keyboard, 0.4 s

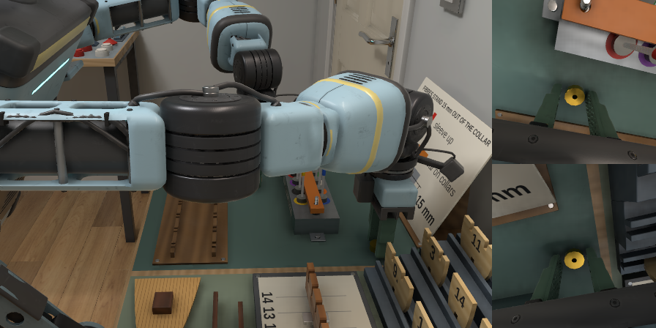R 204 445 633, -1 100 0, 4 0 -100, 34. L 17 447 853, -1 100 0, 4 0 -100, 34. Base. Camera 1303, 0 44 90, 100 0 0

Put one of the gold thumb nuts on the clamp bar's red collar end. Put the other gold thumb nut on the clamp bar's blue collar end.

R> a2 r3 x34 L> r3 x34
